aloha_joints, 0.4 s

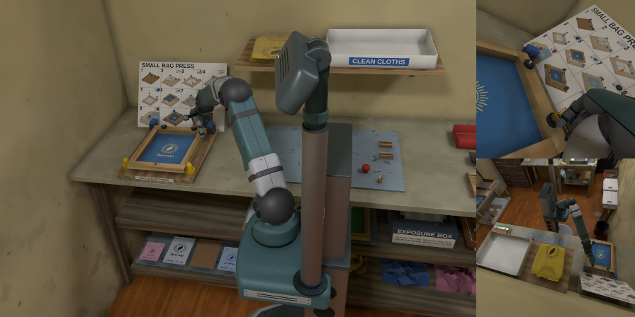R joints 55 38 85 17 0, 467 -551 76, 4 -6 -100, 57 -82 7, 47, tips 16 4 123, 13 89 124, 6 44 74. Torso joints 505. Base. Camera -104 922 1004, 22 -79 -57, -97 -22 -7
[0.956, 0.658, 1.477, 0.290, 0.002, 0.49, 0.016, 0.004, 0.123, 0.013, 0.089, 0.124, 0.006, 0.044, 0.074, 0.505, 0.000, 0.000, 0.000]

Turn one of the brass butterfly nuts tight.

[0.929, 0.690, 1.423, 0.312, 0.006, 0.48, 0.015, 0.003, 0.123, 0.016, 0.085, 0.124, 0.006, 0.043, 0.074, 0.505, 0.000, 0.000, 0.000]
